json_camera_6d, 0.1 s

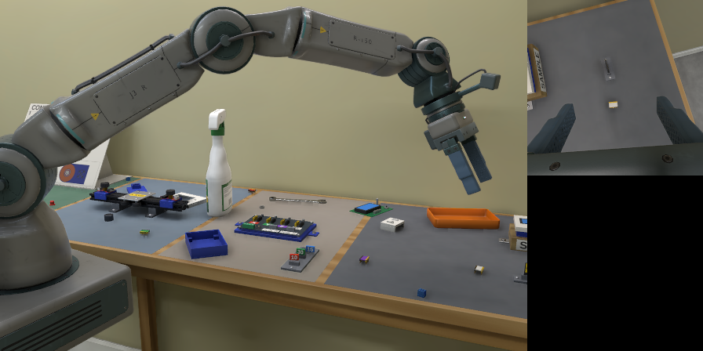R 365 8 859, 41 91 -6, -55 19 -81, 89. Base. Camera 382, -1 -97 -23
{"arm": {"position": [0.365, 0.008, 0.859], "rotation": [0.729, -0.362, -0.580, -0.550, 0.193, -0.812], "gripper": 0.089}, "base": [0.000, 0.000, 0.000]}

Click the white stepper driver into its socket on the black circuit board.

{"arm": {"position": [0.373, 0.033, 0.868], "rotation": [0.742, -0.336, -0.580, -0.543, 0.206, -0.814], "gripper": 0.085}, "base": [0.000, 0.000, 0.000]}
